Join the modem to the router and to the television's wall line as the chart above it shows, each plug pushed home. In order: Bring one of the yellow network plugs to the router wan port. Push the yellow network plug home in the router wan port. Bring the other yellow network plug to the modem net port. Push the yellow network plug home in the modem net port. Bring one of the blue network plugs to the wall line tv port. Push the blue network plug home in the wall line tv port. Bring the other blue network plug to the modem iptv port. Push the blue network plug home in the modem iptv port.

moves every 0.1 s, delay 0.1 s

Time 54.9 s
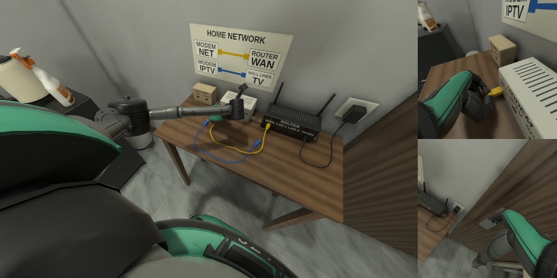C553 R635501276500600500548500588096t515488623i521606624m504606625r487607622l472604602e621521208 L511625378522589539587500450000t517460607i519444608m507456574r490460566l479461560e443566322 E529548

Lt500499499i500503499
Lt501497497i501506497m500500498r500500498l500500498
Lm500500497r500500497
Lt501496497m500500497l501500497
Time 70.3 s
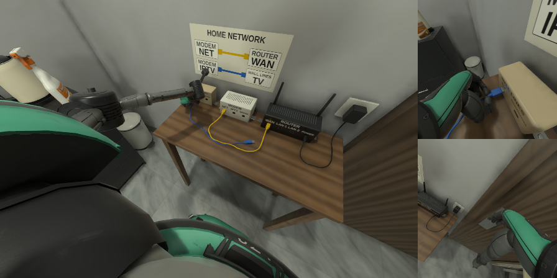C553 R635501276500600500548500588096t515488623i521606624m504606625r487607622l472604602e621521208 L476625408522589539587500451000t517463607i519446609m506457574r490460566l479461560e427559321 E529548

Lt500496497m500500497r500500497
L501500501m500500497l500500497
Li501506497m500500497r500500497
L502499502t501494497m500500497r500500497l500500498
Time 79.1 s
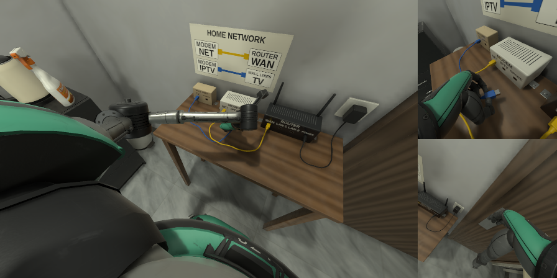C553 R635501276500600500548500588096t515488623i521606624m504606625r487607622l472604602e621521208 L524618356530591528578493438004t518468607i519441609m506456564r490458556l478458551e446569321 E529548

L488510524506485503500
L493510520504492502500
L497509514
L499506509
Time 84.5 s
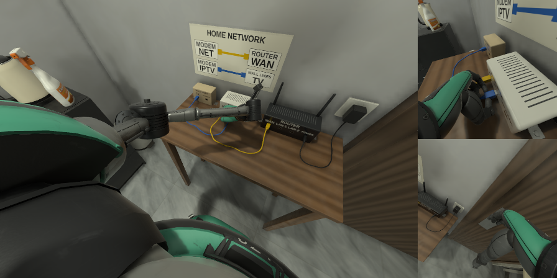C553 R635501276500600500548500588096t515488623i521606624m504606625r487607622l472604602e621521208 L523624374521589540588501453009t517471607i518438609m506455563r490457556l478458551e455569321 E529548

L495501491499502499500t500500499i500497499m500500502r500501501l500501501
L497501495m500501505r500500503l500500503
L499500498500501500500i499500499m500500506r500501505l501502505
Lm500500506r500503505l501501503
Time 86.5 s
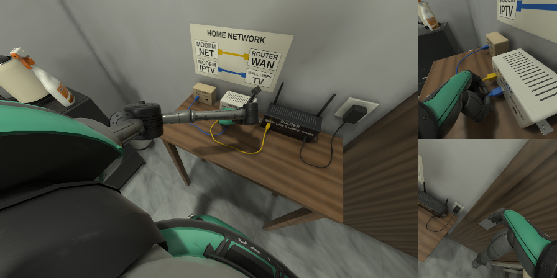C553 R635501276500600500548500588096t515488623i521606624m504606625r487607622l472604602e621521208 L522624372522589539587500450000t518463607i519447608m507457574r490460566l478461559e452569321 E529548

Lt501491495i502510494m500500497l501499497
Li502510494m500500497r500500497
Lm500500497r500500497l501500497
L502500502t501490494m500500497r500500497l500500498
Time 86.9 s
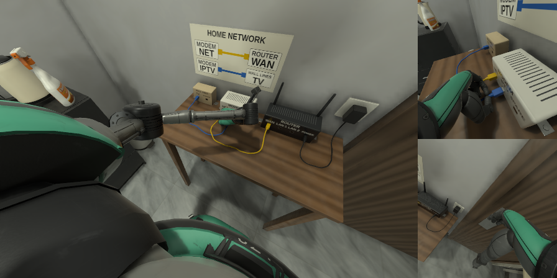C553 R635501276500600500548500588096t515488623i521606624m504606625r487607622l472604602e621521208 L522624372522589539587500450000t518464607i520447608m507457569r490460562l479460556e452569321 E529548

L502500503m500500497r500500497l500500498
L503499505m500500497r500500497l500500498
L506499508
L508498511m500500497r500499498l500499498
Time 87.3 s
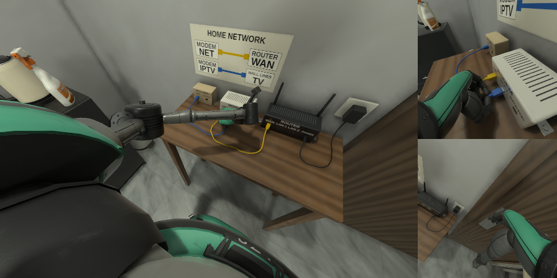C553 R635501276500600500548500588096t515488623i521606624m504606625r487607622l472604602e621521208 L523625373522589539587500451000t516464606i519447609m507456566r490460558l479460553e453569321 E529548

L509498512
L508498512
L506498509t504491496i502512492m500499499r499499499l500499499
L505498507
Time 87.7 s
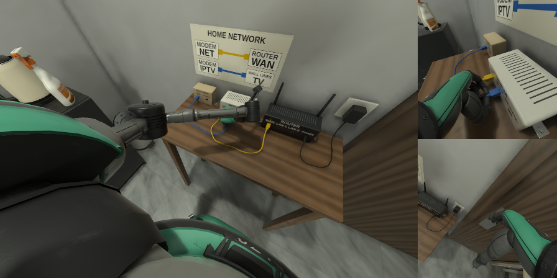C553 R635501276500600500548500588096t515488623i521606624m504606625r487607622l472604602e622521208 L524624375522589539587500451000t515463605i519446609m507456563r490459557l478459552e456569321 E529548

L503499504
L501500500r500499499
L500500498
L499500497
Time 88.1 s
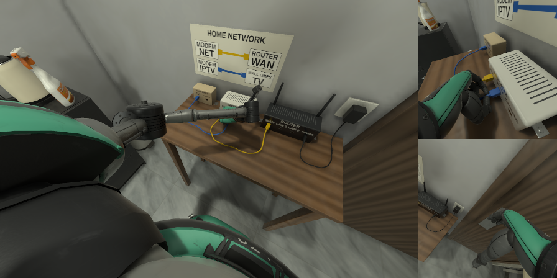C553 R635501276500600500548500588096t515488623i521606624m504606625r487607622l472604602e621521208 L523624374522589539587500451000t515463605i519446609m507456563r490458556l478459551e454569320 E529548

hold
hold
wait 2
Lt502493497i502509494
L500499498t501503500i500497498m500501505r500502502l500500502
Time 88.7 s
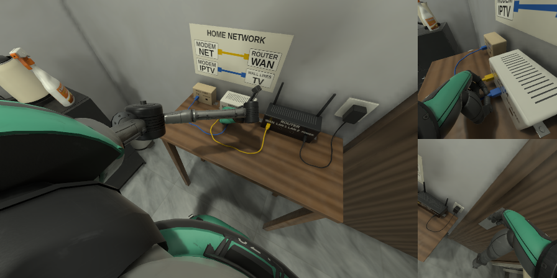C553 R635501276500600500548500588096t515488623i521606624m504606625r487607622l472604602e621521208 L523624373522589539587500450000t516463605i519447609m507456563r490458556l478459551e454569320 E529548

Lt500513501i498484499m500501509r500502505l501503505
Lt499517501i498482499m500500508r500502509l500502505
Lt499513502i497483500m500500506l500501503
Lt499507501i498492500l500500502
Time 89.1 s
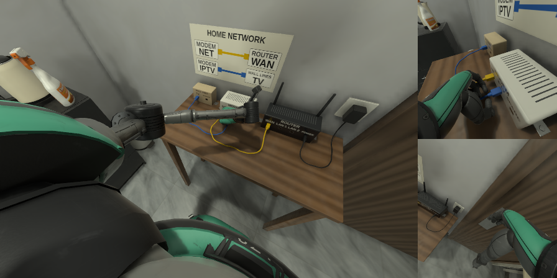C553 R635501276500600500548500588096t515488623i521606624m504606625r487607622l472604602e621521208 L523624373522589539587500450018t517476606i518431608m507456572r490460563l478461556e453569320 E529548

Lt500503500l501500502
Lt500501499r500500501
L499499500l500500502
L499498499l500500502
L498494497
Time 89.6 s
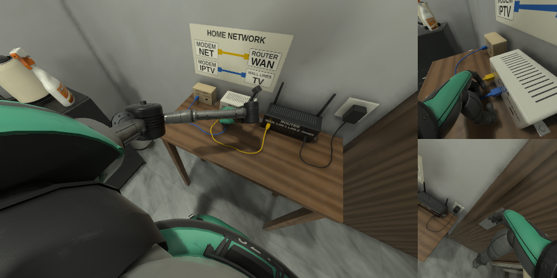C553 R635501276500600500548500588096t515488623i521606624m504606625r487607622l472604602e621521208 L523624373522589539587500450024t516480606i516426608m507457574r490460566l478461559e453569320 E529548

L498488496
L496481493499501499500e490492505
L492475488498503499500e483489506
L487473480498508499500
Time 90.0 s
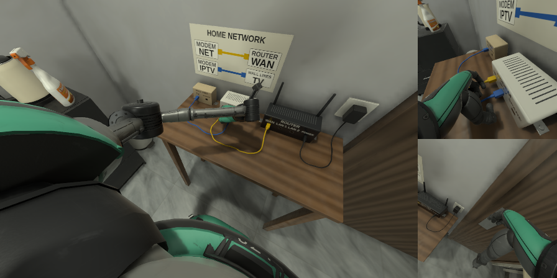C553 R635501276500600500548500588096t515488623i521606624m504606625r487607622l472604602e621521208 L521618371523589538586499450024t516480606i516426608m507457574r490460566l478461560e449567322 E529548

L482473472497513499500
L476475463496517499500
L472476458498520499500e447482494
L472478457500520500500
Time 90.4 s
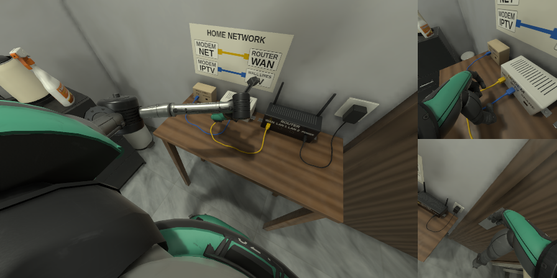C553 R635501276500600500548500588096t515488623i521606624m504606625r487607622l472604602e621521208 L514607357532590529575495433024t516480606i516426608m507457574r490460566l478461560e430561321 E529548

L476481461502518501500
L482485470503514501500
L488490480503510501500
L493495489502506501500
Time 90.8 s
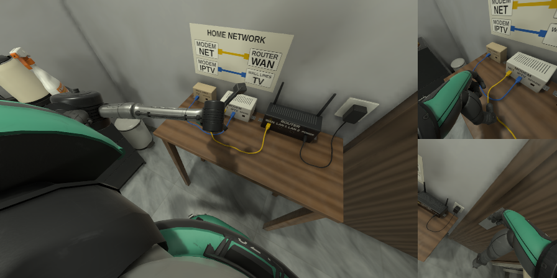C553 R635501276500600500548500588096t515488623i521606624m504606625r487607622l472604602e621521208 L504600343538589525557499418024t516480606i516426608m507457574r490460566l478461560e416555317 E529548

hold
hold
L500500500
hold
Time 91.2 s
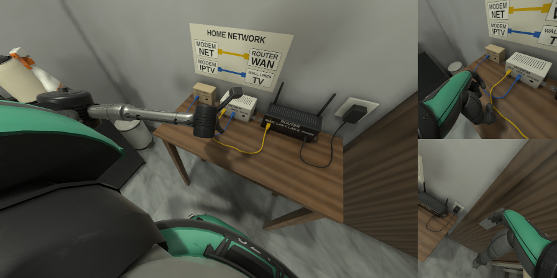C553 R635501276500600500548500588096t515488623i521606624m504606625r487607622l472604602e621521208 L503599341538589524554500416024t516480606i516426608m507457574r490460566l478461560e414555316 E529548

hold
hold
hold
hold
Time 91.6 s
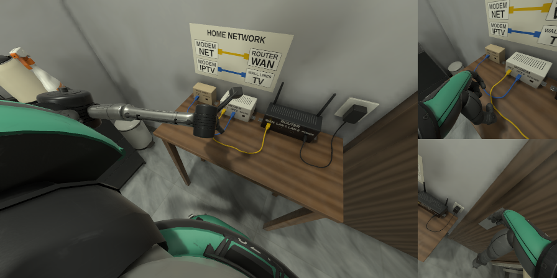C553 R635501276500600500548500588096t515488623i521606624m504606625r487607622l472604602e621521208 L503599341538589524554500416024t516480606i516426608m507457574r490460566l478461560e414555316 E529548

hold
hold
hold
hold
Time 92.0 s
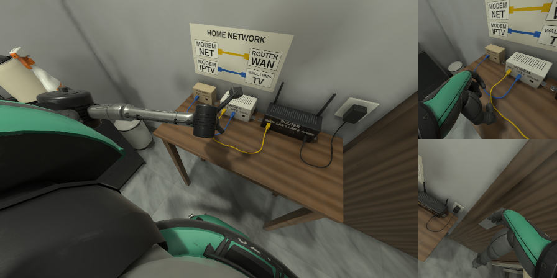C553 R635501276500600500548500588096t515488623i521606624m504606625r487607622l472604602e621521208 L503599341538589524554500416024t516480606i516426608m507457574r490460566l478461560e414555316 E529548

done
